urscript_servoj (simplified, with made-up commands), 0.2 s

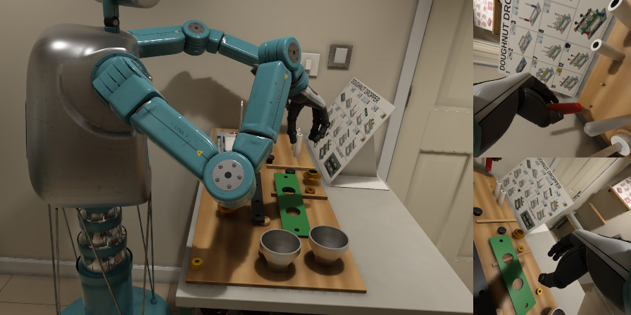R joints 51 49 -9 123 56 -110 29, 469 -321 224, -1 -1 -100, 100 8 -1, 42, tips 15 18 124, 21 75 125, 4 75 125. L joints 108 11 -126 49 84 -38 12, 744 181 131, 24 42 -88, -86 50 0, 17, tips 15 -29 124, 20 -60 126, 3 -61 126. Torso joints 299. Base. Camera -11 -1029 532, 36 84 -41, 93 -37 7
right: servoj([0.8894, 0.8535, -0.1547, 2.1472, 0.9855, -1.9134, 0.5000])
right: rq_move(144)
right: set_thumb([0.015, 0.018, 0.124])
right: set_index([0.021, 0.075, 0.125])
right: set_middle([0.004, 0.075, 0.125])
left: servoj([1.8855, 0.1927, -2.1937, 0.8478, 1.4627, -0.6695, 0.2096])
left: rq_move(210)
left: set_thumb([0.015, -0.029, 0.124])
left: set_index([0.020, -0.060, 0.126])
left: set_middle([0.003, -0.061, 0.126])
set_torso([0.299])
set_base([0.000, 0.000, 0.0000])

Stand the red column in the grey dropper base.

right: servoj([0.8902, 0.8539, -0.1541, 2.1485, 0.9865, -1.9152, 0.5010])
right: rq_move(143)
right: set_middle([0.004, 0.076, 0.125])
left: servoj([1.9483, 0.2371, -2.0805, 0.8919, 1.4457, -0.7804, 0.1503])
left: rq_move(250)
left: set_thumb([0.017, -0.055, 0.115])
left: set_index([0.020, -0.043, 0.119])
left: set_middle([0.004, -0.052, 0.122])
